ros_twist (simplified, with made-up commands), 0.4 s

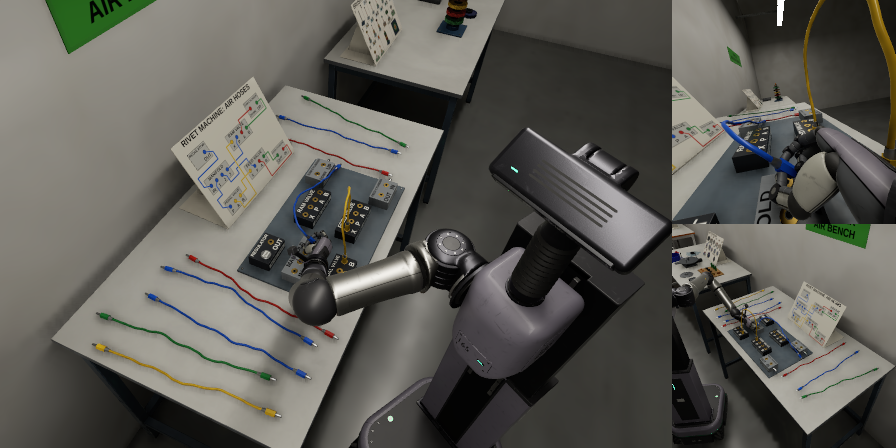R 141 -564 63, -1 -88 -47, -99 -6 14, 2, tips 11 28 89, 17 47 90, 6 38 52, -8 36 47. Base. Camera 606 153 1118, -40 -51 -76, -81 58 4

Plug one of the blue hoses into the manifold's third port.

twist: {linear: {x: 0.000, y: 0.000, z: 0.000}, angular: {x: 0.00, y: 0.00, z: 0.00}}
gripper: {position: 0.000}
thumb: {thumb_x: 0.001, thumb_y: -0.004, thumb_z: 0.002}
index: {index_x: -0.002, index_y: 0.007, index_z: 0.007}
middle: {middle_x: 0.000, middle_y: 0.000, middle_z: 0.000}
ring: {ring_x: 0.000, ring_y: 0.000, ring_z: 0.000}
cmd_vel: {linear: {x: 0.000, y: 0.000}, angular: {z: 0.000}}
